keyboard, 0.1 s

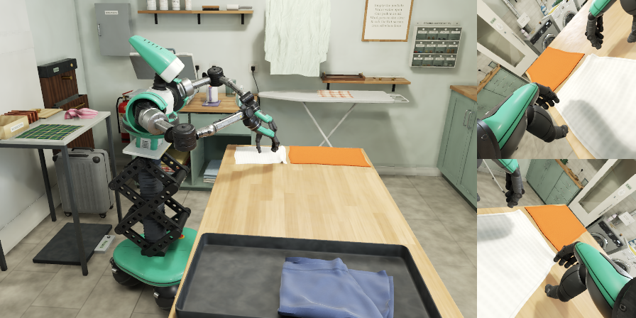R 135 661 1806, 4 100 0, 96 -4 28, 50, tips 15 14 124, 21 79 125, 4 79 125, -12 80 122, -28 82 110. L 144 661 2026, 5 100 -2, -91 6 40, 50, tips 15 -15 125, 21 -79 125, 4 -79 125, -13 -80 122, -28 -82 110. Base. Camera 879, 0 37 93, 100 0 0

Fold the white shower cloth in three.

R> a16 f1 w1 x1 L> a17 f1
